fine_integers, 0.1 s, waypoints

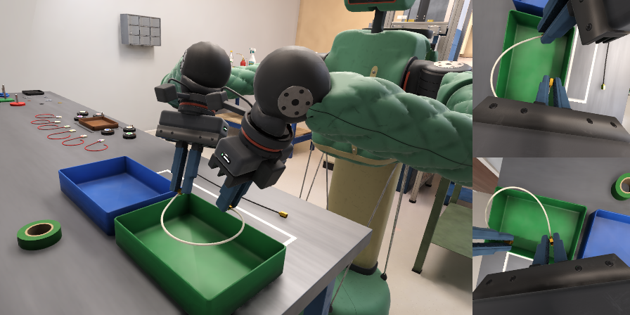R 939 69 103, 39 20 -90, 45 -89 0, 10. L 915 157 103, -1 -43 -90, -100 2 0, 10. Camera 1227 453 329, -69 -64 -34, -69 72 7
93935,6911,10292,-28828,-6817,-6669,1005,91474,15682,10280,19538,-19944,4449,1004

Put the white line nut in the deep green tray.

94038,6868,5534,-28818,-6824,-6667,0,91566,15609,5528,19587,-19910,4452,4
